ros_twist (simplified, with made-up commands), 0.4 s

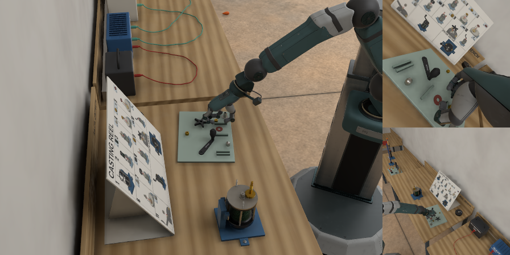R 358 -515 33, 0 0 -100, 48 -88 0, 19, tips 17 23 106, 17 71 108, 7 44 75. Base. Camera 1394 -198 969, -69 -28 -66, -38 92 0

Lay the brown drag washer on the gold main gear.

twist: {linear: {x: -0.002, y: 0.000, z: -0.043}, angular: {x: 0.00, y: 0.00, z: 0.00}}
gripper: {position: 0.020}
thumb: {thumb_x: 0.000, thumb_y: 0.000, thumb_z: 0.000}
index: {index_x: 0.000, index_y: 0.000, index_z: 0.000}
middle: {middle_x: 0.000, middle_y: 0.000, middle_z: 0.000}
cmd_vel: {linear: {x: 0.000, y: 0.000}, angular: {z: 0.000}}
